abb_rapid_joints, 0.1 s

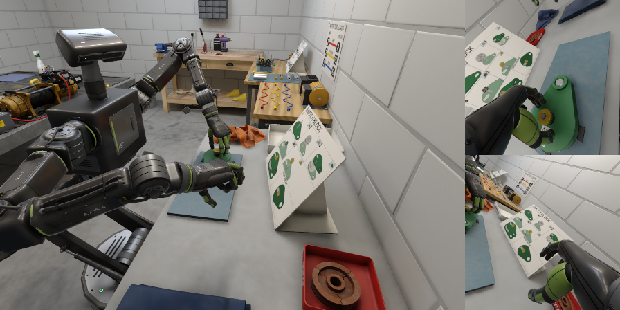R joints 84 75 -68 101 116 -46 -27, 521 -277 183, 32 32 -89, 62 65 45, 70, tips 15 5 125, 24 89 125, 6 89 125, -10 40 66, -21 39 59. L joints 142 40 -146 127 88 -24 39, 416 127 73, -1 1 -100, -75 67 1, 54, tips 15 -12 124, 24 -82 125, 6 -82 125, -10 -40 66, -22 -39 60. Torso joints 276. Base. Camera 609 -768 575, -12 86 -50, 99 15 2
T_ROB_R: MoveAbsJ [84.0,74.7,-68.4,100.8,115.9,-46.1,-27.5], vmax, fine, tool0;
T_ROB_R: g_MoveTo 69.5;
T_ROB_R: Set_thumb [15.2,4.6,124.7];
T_ROB_R: Set_index [23.9,88.9,125.5];
T_ROB_R: Set_middle [6.0,89.4,125.1];
T_ROB_R: Set_ring [-9.8,40.4,65.8];
T_ROB_R: Set_little [-21.5,39.0,59.4];
T_ROB_L: MoveAbsJ [142.2,40.1,-146.3,126.5,88.2,-24.2,39.0], vmax, fine, tool0;
T_ROB_L: g_MoveTo 54.4;
T_ROB_L: Set_thumb [15.4,-12.3,123.9];
T_ROB_L: Set_index [24.0,-81.8,125.1];
T_ROB_L: Set_middle [6.0,-81.6,125.1];
T_ROB_L: Set_ring [-9.8,-40.1,65.8];
T_ROB_L: Set_little [-21.6,-39.1,59.5];
Set_torso [275.8];
Set_base [0.0,0.0,0.0];

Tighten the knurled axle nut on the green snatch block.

T_ROB_R: g_MoveTo 69.9;
T_ROB_R: Set_thumb [15.3,4.3,124.6];
T_ROB_R: Set_index [23.9,89.1,125.5];
T_ROB_R: Set_middle [5.9,89.6,125.1];
T_ROB_R: Set_ring [-9.9,40.2,65.7];
T_ROB_R: Set_little [-21.5,39.1,59.5];
T_ROB_L: MoveAbsJ [138.2,41.5,-138.7,130.0,72.4,-37.8,66.9], vmax, fine, tool0;
T_ROB_L: g_MoveTo 54.5;
T_ROB_L: Set_thumb [15.4,-12.2,123.9];
T_ROB_L: Set_index [24.0,-82.0,125.1];
T_ROB_L: Set_middle [6.0,-81.7,125.1];
T_ROB_L: Set_ring [-9.9,-40.2,65.1];
T_ROB_L: Set_little [-21.5,-38.6,59.5];
